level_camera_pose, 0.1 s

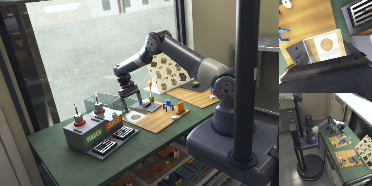R -103 542 1168, 20 96 -20, -71 0 -70, 102. Base. Camera 620, -5 37 93, 99 13 0
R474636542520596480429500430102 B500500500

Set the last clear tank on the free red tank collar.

R474632542520596480429500430093
